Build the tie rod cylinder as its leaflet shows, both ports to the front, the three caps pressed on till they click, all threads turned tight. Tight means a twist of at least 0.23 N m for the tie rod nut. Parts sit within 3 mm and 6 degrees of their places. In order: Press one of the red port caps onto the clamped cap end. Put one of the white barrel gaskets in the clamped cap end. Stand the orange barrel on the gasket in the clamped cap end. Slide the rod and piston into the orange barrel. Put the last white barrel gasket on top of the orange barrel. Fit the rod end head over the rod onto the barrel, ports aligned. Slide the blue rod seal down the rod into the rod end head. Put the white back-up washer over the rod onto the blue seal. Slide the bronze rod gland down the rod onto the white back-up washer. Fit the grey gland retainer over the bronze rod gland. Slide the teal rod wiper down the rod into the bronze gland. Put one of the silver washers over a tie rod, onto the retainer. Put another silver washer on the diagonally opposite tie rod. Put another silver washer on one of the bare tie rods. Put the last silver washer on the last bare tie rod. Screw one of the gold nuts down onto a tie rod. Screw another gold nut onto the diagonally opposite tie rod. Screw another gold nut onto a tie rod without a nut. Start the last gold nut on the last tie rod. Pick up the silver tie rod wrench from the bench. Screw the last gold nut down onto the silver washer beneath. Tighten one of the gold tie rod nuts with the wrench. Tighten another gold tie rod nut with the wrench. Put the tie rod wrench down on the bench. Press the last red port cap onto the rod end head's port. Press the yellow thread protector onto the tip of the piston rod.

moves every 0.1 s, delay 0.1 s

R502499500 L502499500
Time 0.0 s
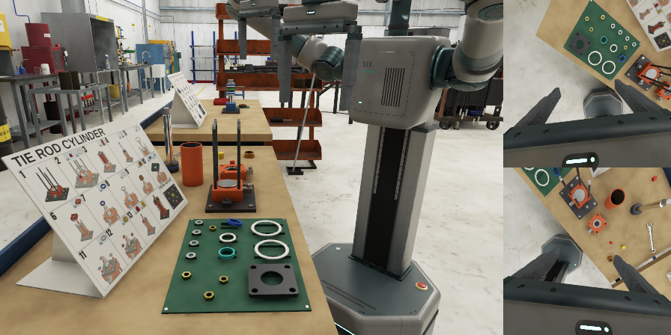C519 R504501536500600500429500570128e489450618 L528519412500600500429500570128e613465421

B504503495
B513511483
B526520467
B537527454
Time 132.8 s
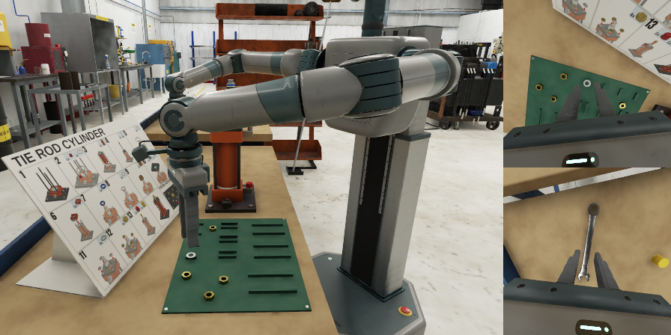C519 R420595606500600500595500470034e485504656 L466593406500600500455500589032e549510396

L501525500
L502516500
L501508500
L501502500
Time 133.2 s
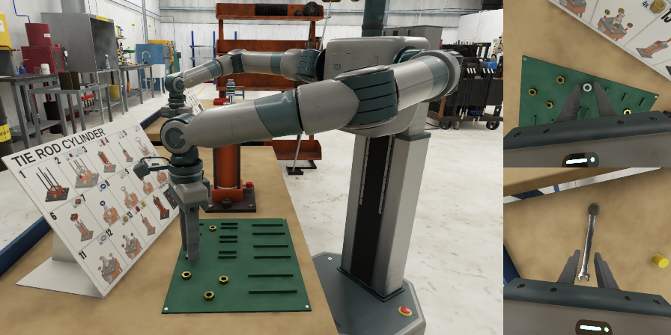C519 R420595606500600500595500470034e485504656 L467601406500600500455500589032e549513397

hold
hold
L501499500500500501468
hold
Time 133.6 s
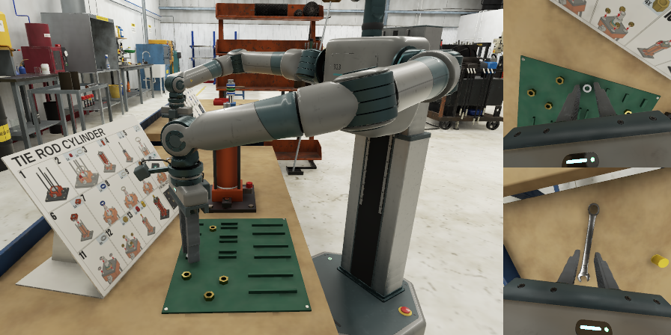C519 R420595606500600500595500470034e485504656 L466601406500600500455500589021e549514397

hold
L502499500500500500500
hold
hold
L501499500
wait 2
L503483505
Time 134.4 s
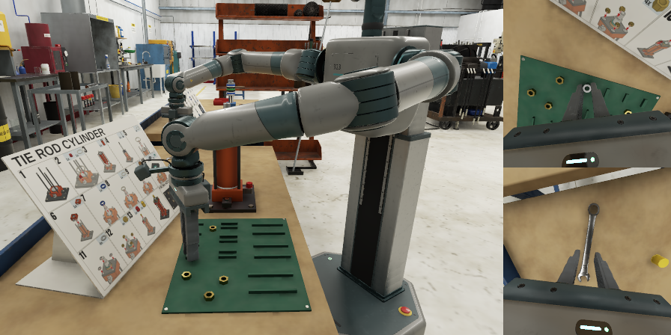C519 R420595606500600500595500470034e485504656 L466601406500600500455500589019e549514397

L506466513500499500500
L510450527500498500500
L515444541500497500500
L519442551501496500500
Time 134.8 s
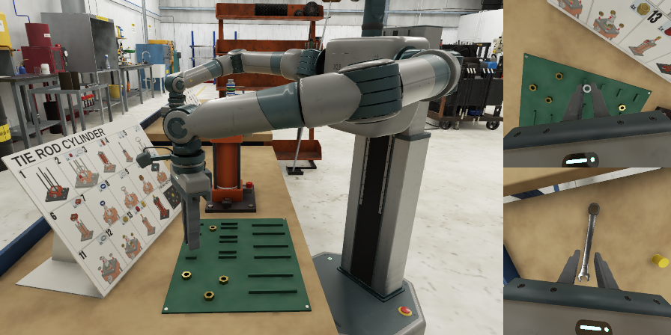C519 R420595606500600500595500470034e485504656 L467594410499600500454500589019e550509395

L520442556501496499500
L521442558501496499500e497462506
L522443558501496499500
L522442559501496499500
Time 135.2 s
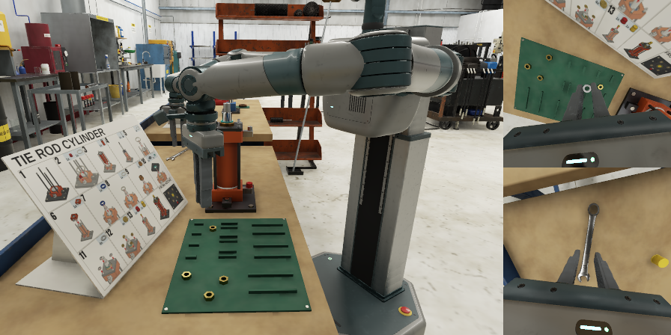C519 R420595606500600500595500470034e485504656 L473574428499600500450500587019e552494395

L522443559501496499500
L521442560501496499500
L521443560500496499500
L521444561500496500500
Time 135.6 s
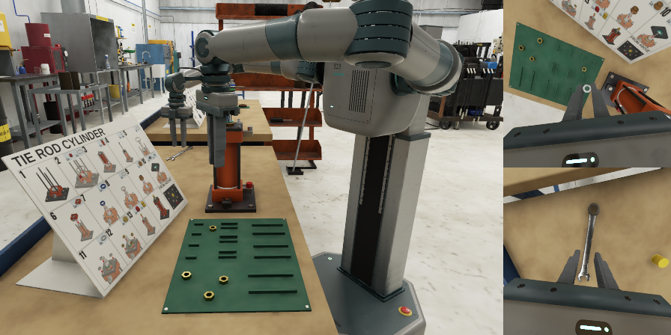C519 R420595606500600500595500470034e485504656 L479558444499600500447500585019e551486398

L522447561500496500500e488462526
L522456561501496500500e488466527
L522467559501496499500
L519485550501496499500
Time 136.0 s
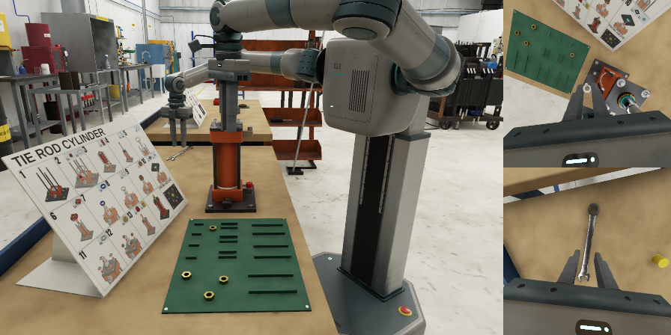C519 R420595606500600500595500470034e485504656 L486540466499600499443500582019e547471407

L515500538
L510506523
hold
hold
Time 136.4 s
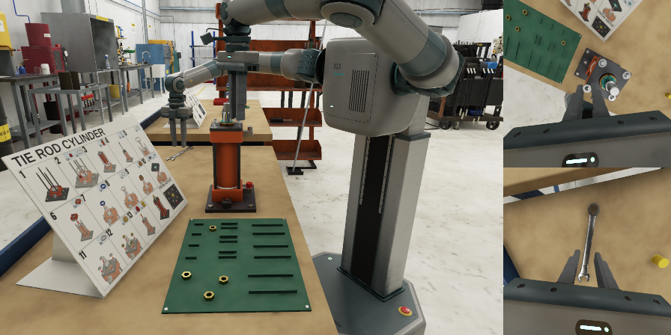C519 R420595606500600500595500470034e485504656 L490539478500600500440500580019e544470412

L502500501
hold
hold
L501503500
L501507500
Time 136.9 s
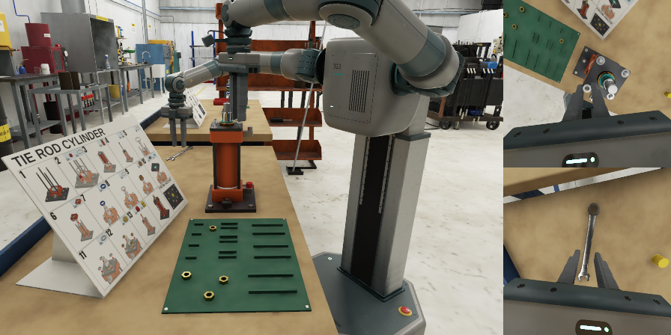C519 R420595606500600500595500470034e485504656 L490540478500600500440500580019e543470412

L501510500
L502512500
L502512500
L502511500
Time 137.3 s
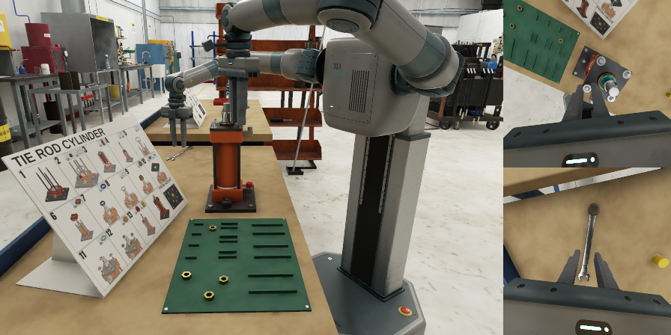C519 R420595606500600500595500470034e485504656 L490543479500600500440500580019e543472411

L501508500
hold
hold
hold
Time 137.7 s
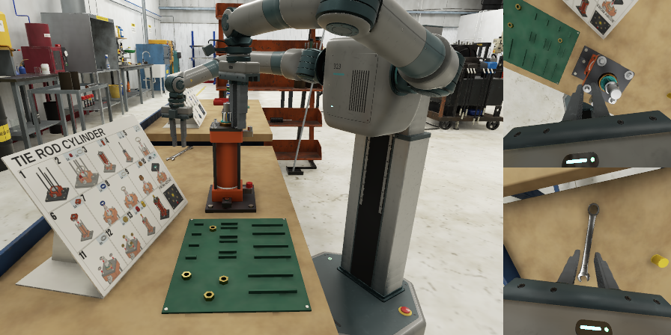C519 R420595606500600500595500470034e485504656 L490545479500600500440500580019e542473411

L501500499500500500510
L501497499500500500506
L501482499
L502464500
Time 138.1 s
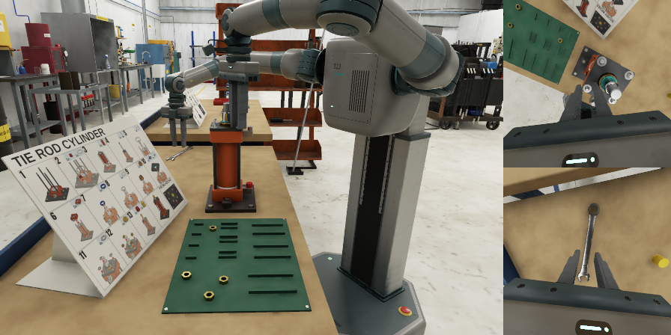C519 R420595606500600500595500470034e485504656 L490544478500600500440500580025e543473411

L502446499500497500500e508470507
L502440497500493500507e510466509
L500451493500485500500
L498470489500476500500
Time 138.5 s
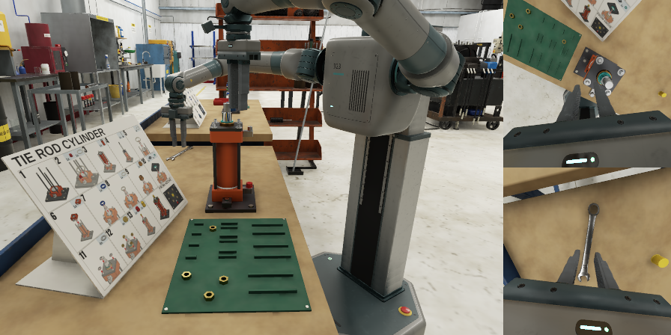C519 R420595606500600500595500470034e485504656 L490530478500600500437500578032e545466412

L495496483500464500500
L493517477500453500500
L492534474500445500500e504505491
L491544472500440501500
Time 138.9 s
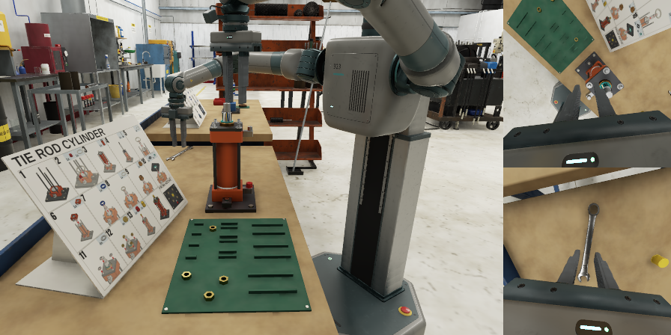C519 R420595606500600500595500470034e485504656 L488530472500600500409500541032e548462411

L491548472500439501500
L491551471500438501500
L491551471500438500500e499515492
L491552471500438500500
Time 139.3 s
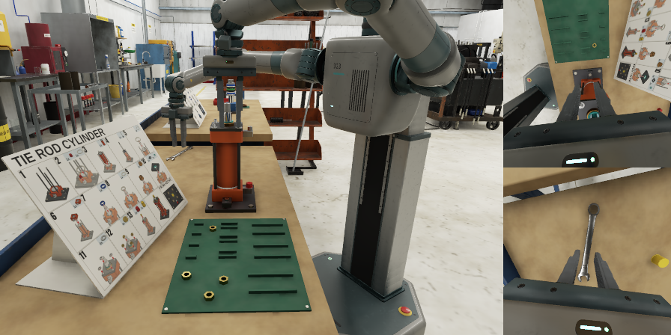C519 R420595606500600500595500470034e485504656 L485544464500600500401500483032e549464409

L491551472500438501500
L491551472500438501500
L491551471500438501500
L491552471500438501500e494520497
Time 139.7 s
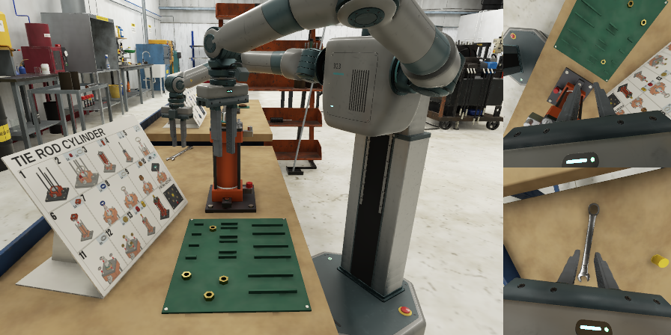C519 R420595606500600500595500470034e485504656 L481562454500600500440501420032e548471406

L491552471500438501500e492520499
L491552471500438501500e491522500
L491551472500438501500e490523501
L491550472500439501500
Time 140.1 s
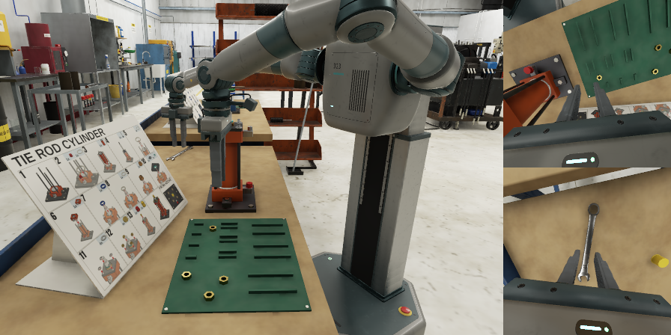C519 R420595606500600500595500470034e485504656 L478579445500600501503501400032e546478405

L492545475499445500500
L494538478499453500500
L496525486499469501500
L499513491500483501500
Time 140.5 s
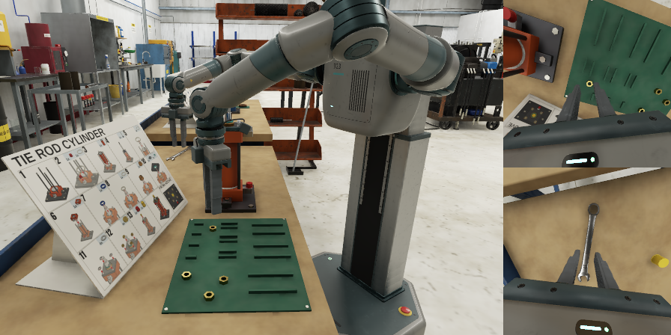C519 R420595606500600500595500470034e485504656 L475591439501600500551500414032e543483406

hold
hold
hold
hold
